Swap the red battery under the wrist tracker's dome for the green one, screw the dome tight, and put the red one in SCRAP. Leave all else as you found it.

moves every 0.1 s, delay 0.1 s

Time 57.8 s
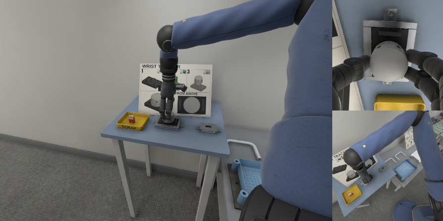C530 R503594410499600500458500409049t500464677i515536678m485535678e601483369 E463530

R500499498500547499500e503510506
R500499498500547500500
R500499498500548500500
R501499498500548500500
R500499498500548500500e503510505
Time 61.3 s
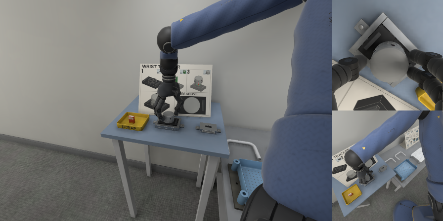C530 R503595410500600500421500439064t500456677i515542678m485543678e594468361 E463530

R499498499500450501500e497495497
R499498499500450500500
R499499499500451500500
R499498498500451500500
R500498498501450500500
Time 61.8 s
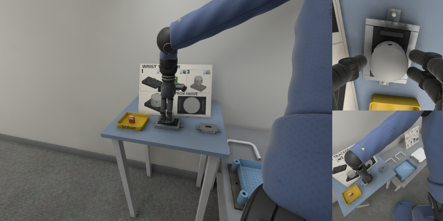C530 R503595410500600499502499400064t500456677i515543678m485543678e590463358 E463530

R499498498501450501500
R499498498500452501500e496496498
R499498498500459500500e506511508
R499499499500469500500e516525517
R500500499500483500500e513521514
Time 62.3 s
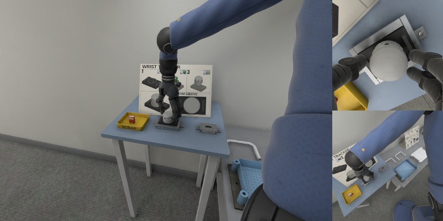C529 R502594410500600500573500432064t500456677i515543678m485543678e592464359 E463530

R500499499500494500500
hold
hold
R500498498500501500500t500504500i500496500m500496500
R500499499500502500500t500506500i500495500m500494500
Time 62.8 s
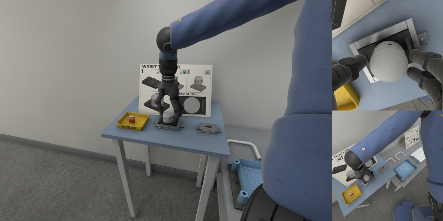C530 R502594410500600500576500435063t500456677i515542678m485542678e593466360 E463530

R500499499500502500500i500496500m500496500
R500498499500502500500m500498500
R500498499500503500500t500505500i500495500m500495500
R500498499501504500500
R500499498501509500500t500501500i500499500m500499500
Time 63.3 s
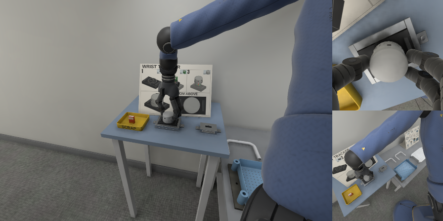C530 R502594410500600500573500432052t500462677i515537678m485537678e593466360 E463530

R500499498500517500500t500508498i500495499m500495499
R500499499500531500500t500516496i500489498m500489498
R500499499500542500500t500521494i500485497m500485497
R500499499500547500500e508516510
R500499499500548500500i500485497m500485497e510521513
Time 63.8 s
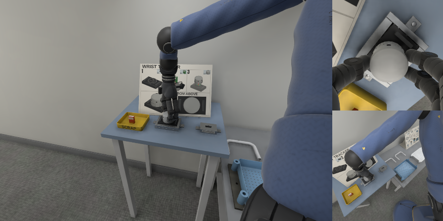C530 R503595410500600500521500402049t500464676i515536678m485536678e595470362 E463530

R501499499500548500500
R501499499500548499500m500486497e506514508
R500499498500548499500t500518495i500486497
R500499498501548500500
R500499498501548500500
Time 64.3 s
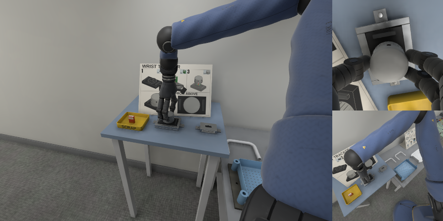C530 R503595410500600500436500423049t500464676i515536678m485536678e599477366 E463530

R500499498500548500500
R500499499500548500500e504512507
R500499498500548500500
R500499498500548500500
R500499498500548499500
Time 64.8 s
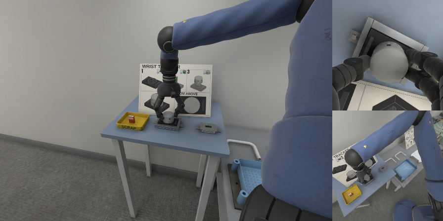C530 R503595409499600500400499501049t500464676i515536678m485536678e601481368 E463530

R500499498500548499500e502510506
R499498498500547500500
R500499498500548500500
R500499498500548499500
R499499498500543499500e498498500
